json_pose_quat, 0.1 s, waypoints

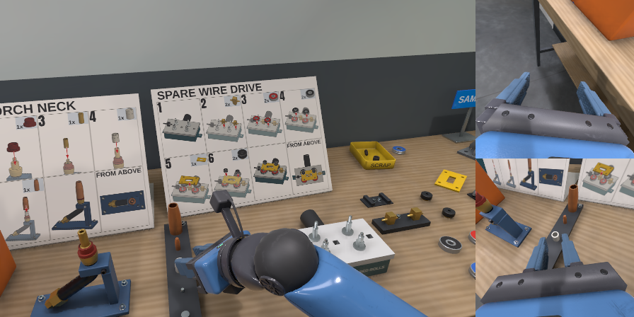R 565 13 63, 80 21 -56, 25 -97 0, 29. L 411 368 -19, 63 53 -57, 64 -77 0, 94. Base. Camera 177 168 479, 74 -48 -47, -54 -84 -1
{"right": {"position": [0.565, 0.013, 0.063], "rotation": [0.060, -0.877, -0.110, -0.464], "gripper": 0.029}, "left": {"position": [0.411, 0.368, -0.019], "rotation": [0.157, -0.833, -0.302, -0.435], "gripper": 0.094}, "base": [0.000, 0.000, 0.000]}

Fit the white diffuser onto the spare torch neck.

{"right": {"position": [0.578, 0.017, 0.052]}, "left": {"rotation": [0.158, -0.835, -0.307, -0.430]}, "base": [0.000, 0.000, 0.001]}
